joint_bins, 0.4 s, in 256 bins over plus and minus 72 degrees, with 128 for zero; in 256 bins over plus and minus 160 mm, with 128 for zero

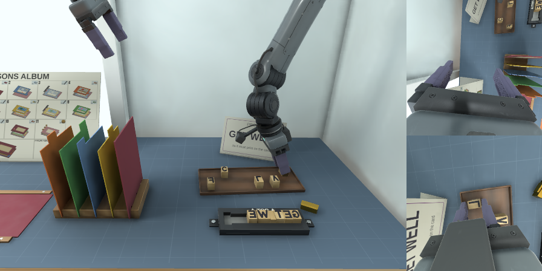R joints 31 46 -107 73 -33 -39 -143, 189 -437 32, -7 -37 -93, -98 19 0, 35. L joints 71 34 -99 117 -49 -24 -136, 372 2 372, 13 -45 -89, -88 36 -31, 94. Torso joints 739. Base. Camera -403 -20 442, 87 -25 -41, -28 -96 0

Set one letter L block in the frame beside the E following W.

128 128 128 128 128 128 128 54 128 128 128 128 128 128 128 255 128 128 128 128
